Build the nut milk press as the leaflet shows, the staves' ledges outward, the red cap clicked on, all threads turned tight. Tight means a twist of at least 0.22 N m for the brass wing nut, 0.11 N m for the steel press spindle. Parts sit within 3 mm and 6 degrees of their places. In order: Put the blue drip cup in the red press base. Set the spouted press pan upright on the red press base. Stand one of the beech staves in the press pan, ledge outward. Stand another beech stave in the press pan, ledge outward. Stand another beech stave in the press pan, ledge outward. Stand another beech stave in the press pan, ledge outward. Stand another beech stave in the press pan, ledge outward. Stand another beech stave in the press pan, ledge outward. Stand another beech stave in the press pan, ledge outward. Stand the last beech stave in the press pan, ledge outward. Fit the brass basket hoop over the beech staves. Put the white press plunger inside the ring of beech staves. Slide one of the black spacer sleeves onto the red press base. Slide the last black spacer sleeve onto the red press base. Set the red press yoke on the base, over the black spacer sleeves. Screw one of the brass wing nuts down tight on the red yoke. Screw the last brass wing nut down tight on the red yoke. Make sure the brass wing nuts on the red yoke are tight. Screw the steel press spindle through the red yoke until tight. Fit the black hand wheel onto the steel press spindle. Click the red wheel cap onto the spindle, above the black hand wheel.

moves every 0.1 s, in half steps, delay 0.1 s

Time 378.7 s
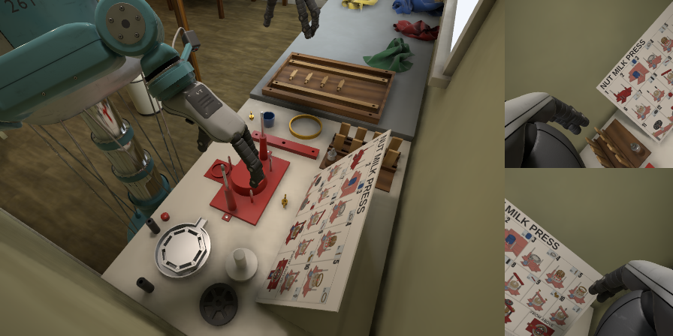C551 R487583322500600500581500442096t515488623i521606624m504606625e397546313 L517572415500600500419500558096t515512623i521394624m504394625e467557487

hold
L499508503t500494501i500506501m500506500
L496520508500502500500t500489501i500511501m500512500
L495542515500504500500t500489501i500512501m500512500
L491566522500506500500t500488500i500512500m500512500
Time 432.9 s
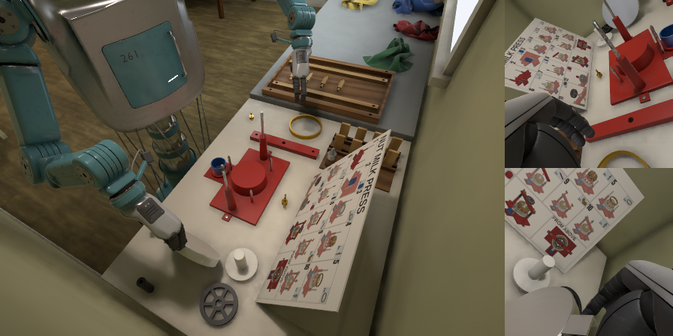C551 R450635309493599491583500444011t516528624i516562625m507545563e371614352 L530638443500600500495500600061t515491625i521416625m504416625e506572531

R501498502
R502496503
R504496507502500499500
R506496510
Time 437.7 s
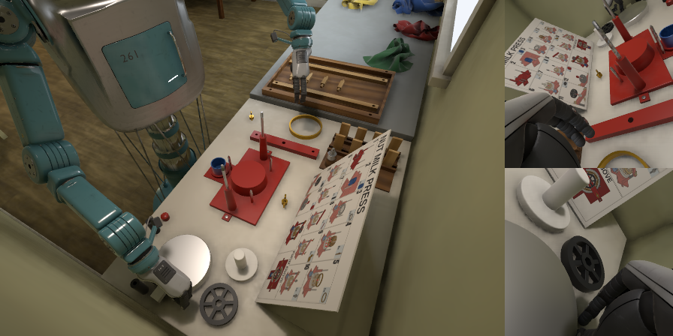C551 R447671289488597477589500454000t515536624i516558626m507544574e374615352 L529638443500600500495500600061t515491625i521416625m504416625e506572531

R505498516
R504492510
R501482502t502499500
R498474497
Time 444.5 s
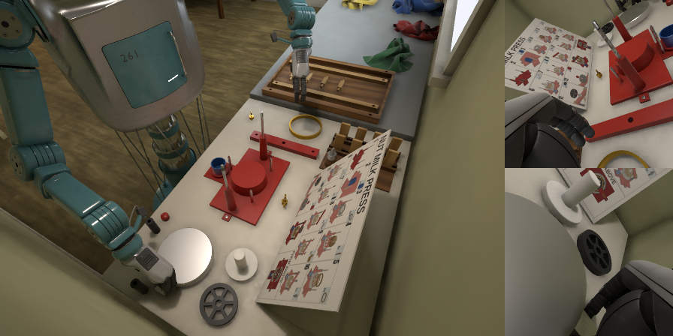C551 R436671296489597479588499453010t515528624i516562625m507545563e360618356 L529638443500600500495500600061t515491625i521416625m504416625e506572531

R497498499
R499492498
R502488499
R504486500498498501500
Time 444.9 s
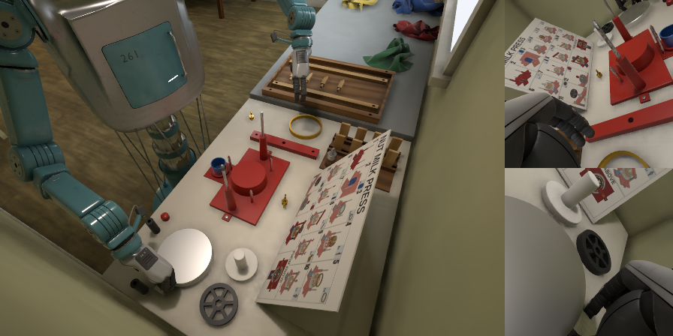C551 R436670296489597479588500453010t516528624i516563625m507545563e360618356 L530638442500600500495500600061t515491625i521416625m504416625e506572531

R507486500498496501500
R511484498498492501500
R515484498497490502500
R518482496497488502500
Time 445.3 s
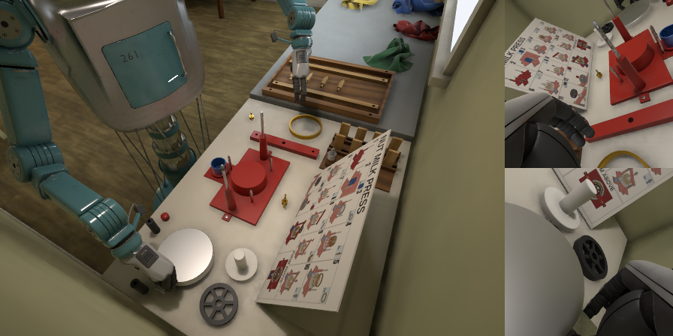C551 R437667296489597477590500457010t516528624i516562625m507545563e360617355 L529638443500600500495500600061t515491625i521416625m504416625e506572531

R520482497497486502500
R520484497496486500500
R520486497496486500500
R518486498498486501500
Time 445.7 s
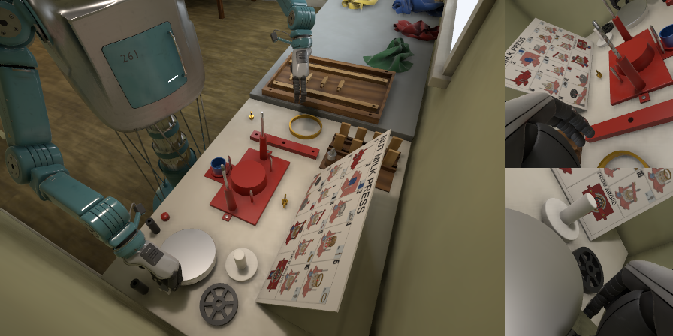C551 R442664295490596473594500466010t516528624i516563625m507545563e362616353 L530638443500600500495500600061t515491625i521416625m504416625e506572531

R518484498498486501500
R518484498497486499500
R517482494497486499500
R514482492498488501500
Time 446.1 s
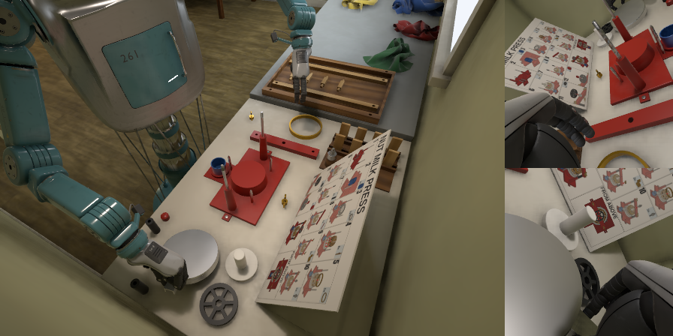C551 R446661295493595470597500476010t516528624i516563625m507545563e364614350 L530638443500600500495500600061t515491625i521416625m504416625e506572531

R512480488498490501500
R509480488497492499500
R509480488497492499500
R509482488498490501500
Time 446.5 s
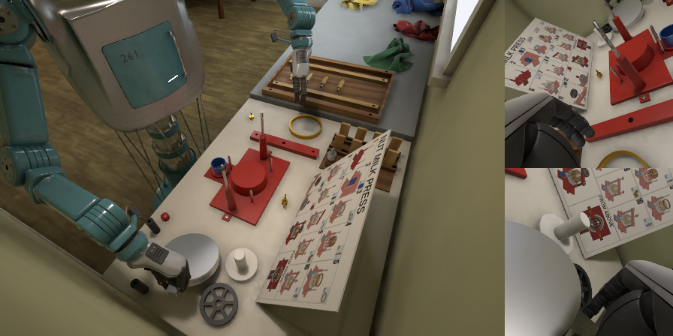C551 R448657292495595468599500483010t516528624i516563625m507545563e366611347 L530638443500600500495500600061t515491625i521416625m504416625e506572531

R509480488498490501500
R509480488498490501500
R509480488498490501500
R512480488497490499500
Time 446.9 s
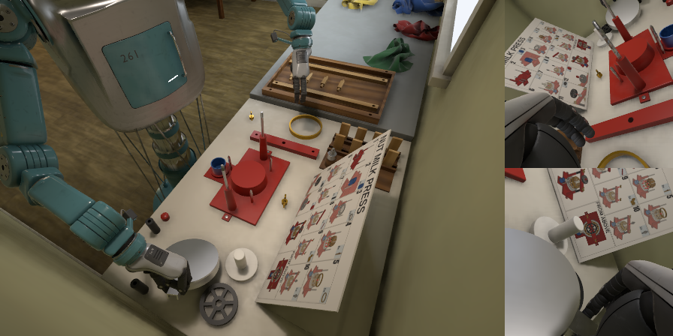C551 R450653289496594466600500490010t516528624i516563625m507545563e367608345 L530638443500600500495500600061t515491625i521416625m504416625e506572531

R513480490499490498500
R511480491499490498500
R511478491497490499500
R511480491498490501500
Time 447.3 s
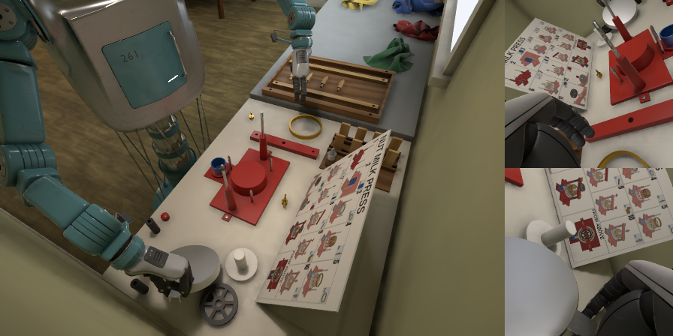C551 R453649287500594465600499498010t516528624i516563625m507545563e370606342 L530638443500600500495500600061t515491625i521416625m504416625e506572531

R511480491498488501500
R512478493497488499500
R512478493497488499500
R511480495497486499500
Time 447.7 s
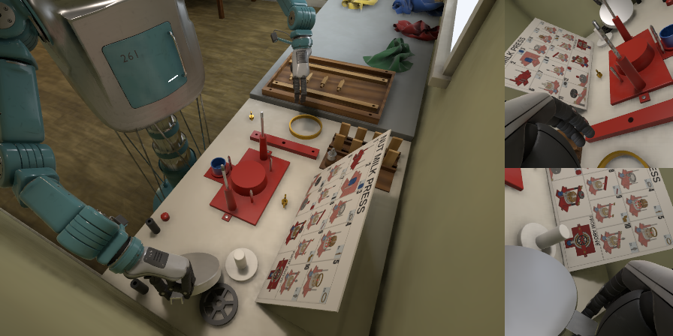C551 R455645285503593463600500507010t516528624i516563625m507545563e372603340 L530638443500600500495500600061t515491625i521416625m504416625e506572531

R511480498497488499500
R507482503498490501500
R504482510498494501500
R501484513
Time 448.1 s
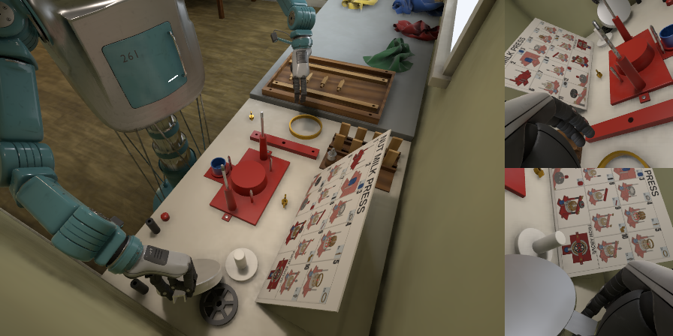C551 R457641285506592462599500515010t516528624i516563625m507545563e374601339 L530638443500600500495500600061t515491625i521416625m504416625e506572531

R498486515500498500500
R498490515
R497494511
R498496508
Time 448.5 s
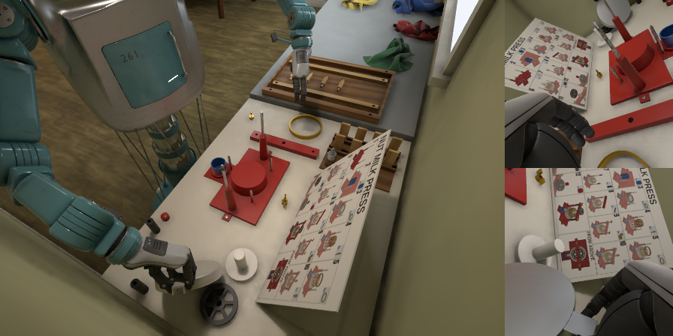C551 R457639288506592461599500516010t516528624i516562625m507545563e372601339 L529638443500600500495500600061t515491625i521416625m504416625e506572531

hold
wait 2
R499500503
R500498507
R498496513
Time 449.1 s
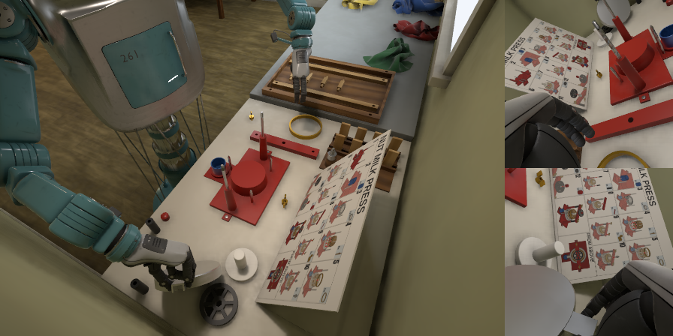C551 R457638289506592461599500516010t515528624i516563625m507545563e371601339 L530638443500600500495500600061t515491625i521416625m504416625e506572531

R498494515
R496494517
R495494519
R496496521
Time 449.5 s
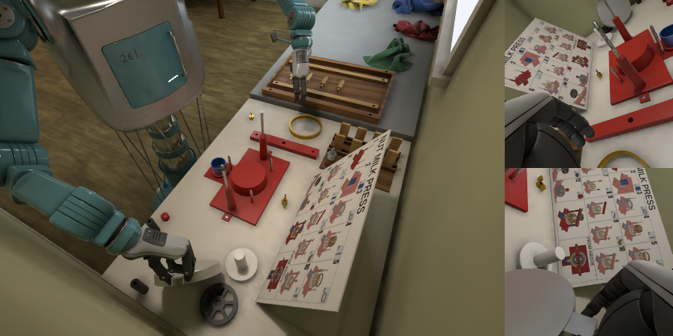C551 R456637292506592461599500516010t515528624i516563625m507545563e369602339 L529638443500600500495500600061t515491625i521416625m504416625e506572531

R496496521
R496496521
R496498521
R496498521
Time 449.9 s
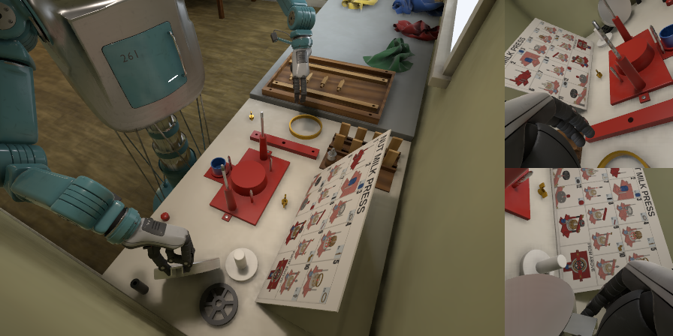C551 R456636296506592461599500516010t515528624i516563625m507545563e367603340 L529638443500600500495500600061t515491625i521416625m504416625e506572531

R498498520
R497500518
R497500518
R497500514
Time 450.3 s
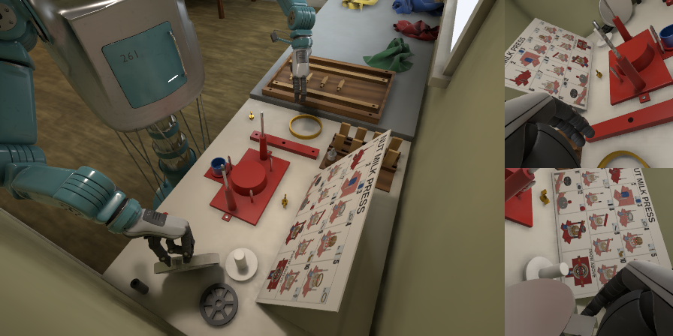C551 R455635300506592461599500516010t515528624i516563625m507545563e365604341 L529638443500600500495500600061t515491625i521416625m504416625e506572531

R498502508
hold
R501502502
hold
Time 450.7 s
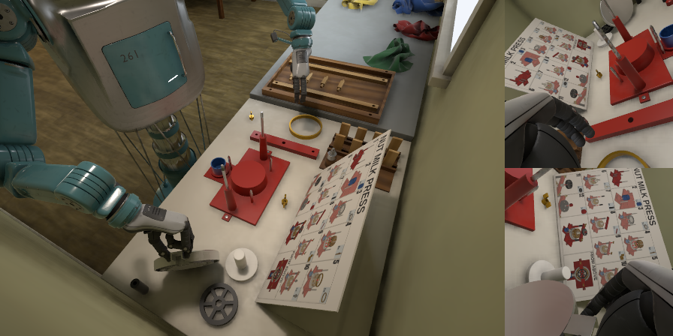C551 R455634302506592461599500516010t515528624i516563625m507545563e364604341 L529638443500600500495500600061t515491625i521416625m504416625e506572531

hold
R499502503
R499500506499500498500
R497500511497500499500
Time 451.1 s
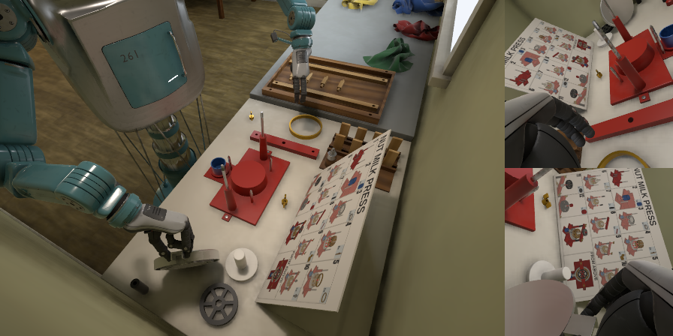C551 R455634302506592461599500516010t515528624i516563625m507545563e364604341 L529638443500600500495500600061t515491625i521416625m504416625e506572531

R498500515496500500500
R497500518496500500500
R497500518496500498500
R497502518494500499500
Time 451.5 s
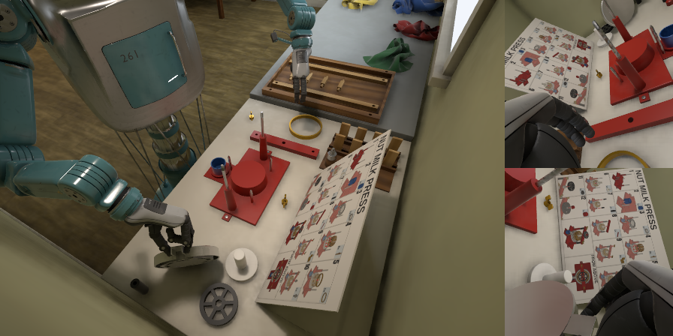C551 R454634305507591459599500516010t515528624i516563625m507545563e362606342 L529638443500600500495500600061t515491625i521416625m504416625e506572531

R497502518
R495502519496500500500
R495504519
R497504518497500499500
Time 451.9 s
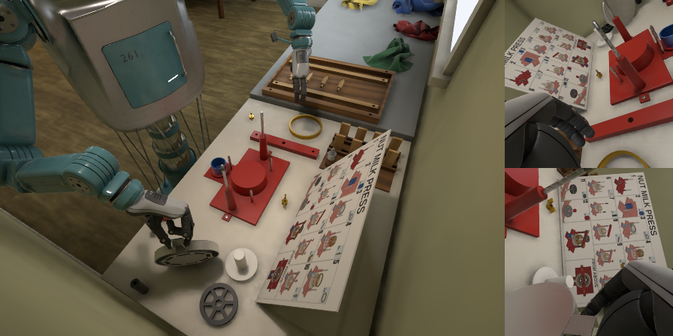C551 R454634309507589455599500516010t515528624i516563625m507545563e360607343 L530638443500600500495500600061t515491625i521416625m504416625e506572531

R497504518496500500500
R497506518496500500500
R495506519497500499500
R495504519497500499500
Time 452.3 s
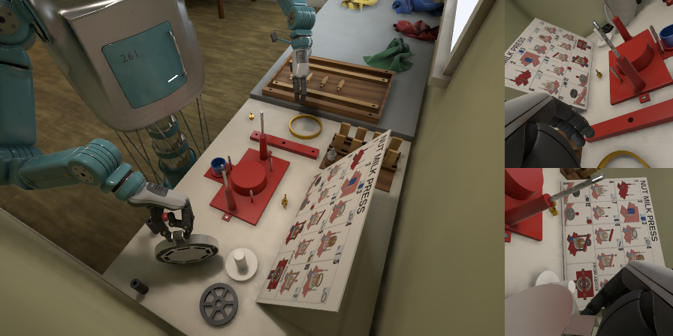C551 R453634313508588453599500516010t514529624i516563625m507545563e359609345 L529638443500600500495500600061t515491625i521416625m504416625e506572531

R496506517497500499500
R497506518497500499500
R497506518t504518495
R497508518498500501500
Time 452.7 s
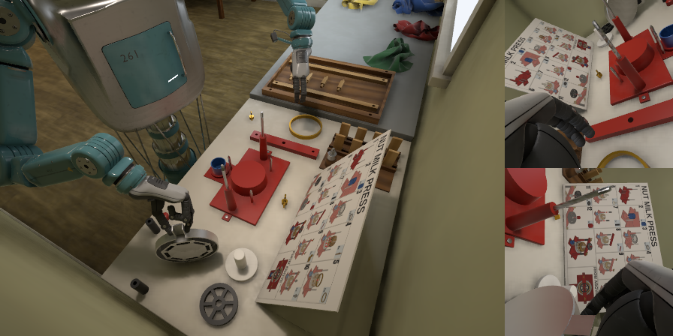C551 R452634317509586450599499516010t514529624i516563625m507545563e357610347 L529638443500600500495500600061t515491625i521416625m504416625e506572531

R496508517497500502500
R496508517
R496510517498500501500
R497510514
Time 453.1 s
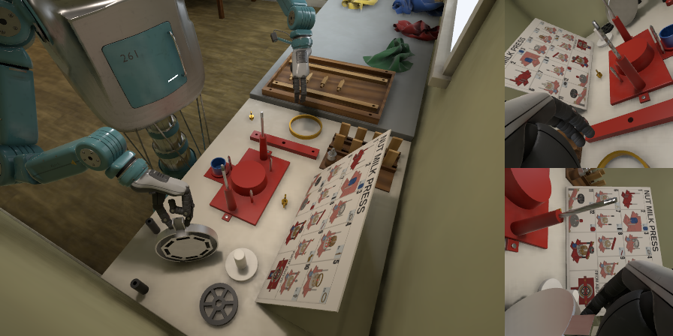C551 R452634321508585448599500516010t515529624i516563625m507545563e356611348 L529638443500600500495500600061t515491625i521416625m504416625e506572531

R498510508500500500500
hold
hold
hold
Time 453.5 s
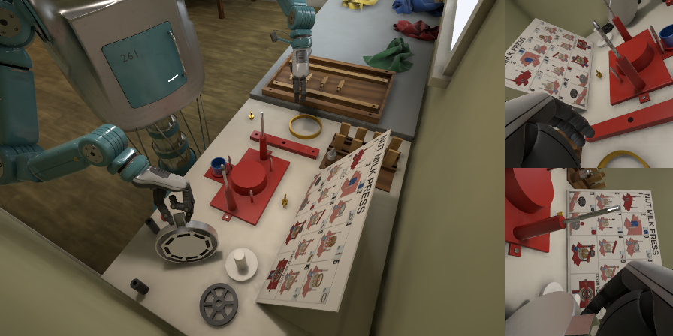C551 R452635323509585448599499516010t515529624i516563625m507545563e356612349 L529638443500600500495500600061t515491625i521416625m504416625e506572531

R497506499
R498506504
R499506506
R499504510
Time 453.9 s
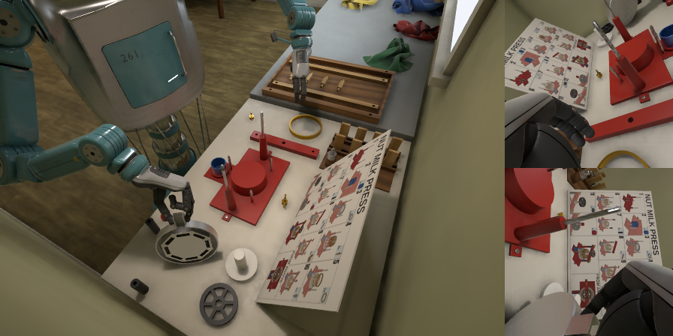C551 R451635324509585448599500516010t515528624i516563625m507545563e355612349 L529638443500600500495500600061t515491625i521416625m504416625e506572531

R498504515
R497506518
R498506520
R496508521
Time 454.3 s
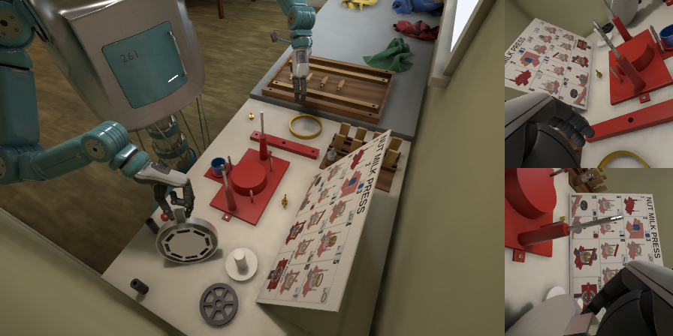C551 R451635327509585448599500516010t516528624i516563625m507545563e355613350 L529638443500600500495500600061t515491625i521416625m504416625e506572531

R497508523
R497510523
R496510521
R495512522
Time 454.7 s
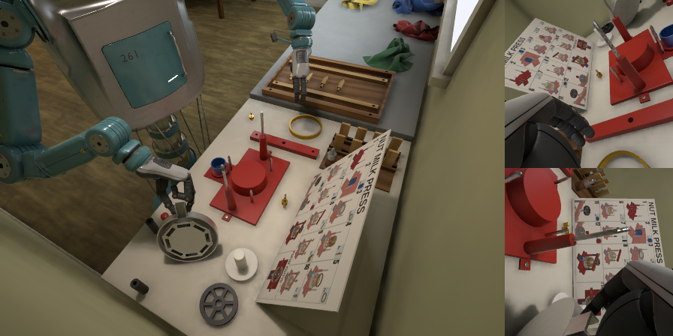C551 R450637332509585448599500516010t516528624i516563625m507545563e354615353 L529638443500600500495500600061t515491625i521416625m504416625e506572531

R496514521
R496514521
R495514519
R495514519
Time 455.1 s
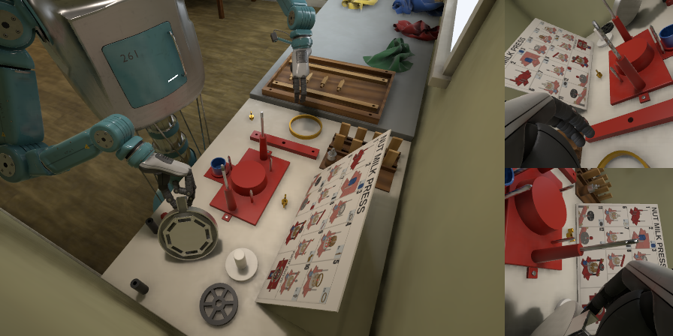C551 R449639337509585448599500516010t516528624i516563625m507545563e353617355 L529638443500600500495500600061t515491625i521416625m504416625e506572531

R497516518
R497516518
R497516518503500501500
R497514518
